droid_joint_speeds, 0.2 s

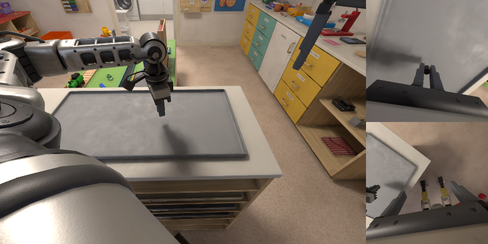R joints 125 10 -95 80 -56 98 -109, 404 8 317, 0 0 -100, 0 -100 0, 110. L joints 59 80 -63 114 -97 88 4, 368 376 60, 0 0 -100, 48 88 1, 14. Torso joints 354. Base. Head 40 46. Camera 102 52 429, 53 45 -72, 64 -76 0

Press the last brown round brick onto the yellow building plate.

[0.00, 0.00, 0.00, 0.00, 0.00, 0.00, -0.01, 0.00, 0.00, 0.77, 0.14, 0.38, 0.42, -0.05, 0.12, 1.00, 0.000, 0.000, 0.000, 0.00, 0.00, 0.00]
